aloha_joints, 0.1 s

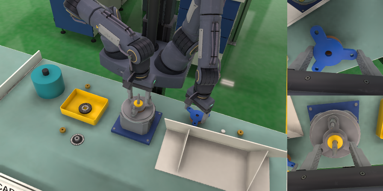R joints -22 55 40 72 -44 84 67, 442 112 170, 0 0 -100, -1 -100 0, 58. L joints -28 20 -57 125 -2 35 -54, 328 332 45, 0 0 -100, -50 -87 0, 85. Torso joints 477. Base. Camera 1066 335 916, -64 -21 -74, -36 93 4
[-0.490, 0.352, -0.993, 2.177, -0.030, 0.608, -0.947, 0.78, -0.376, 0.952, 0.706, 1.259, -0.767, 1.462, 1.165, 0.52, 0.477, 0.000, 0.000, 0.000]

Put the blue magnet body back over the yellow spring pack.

[-0.722, 0.250, -1.153, 2.142, -0.132, 0.758, -0.833, 0.68, -0.390, 0.927, 0.740, 1.194, -0.757, 1.550, 1.147, 0.52, 0.478, 0.000, 0.000, 0.000]
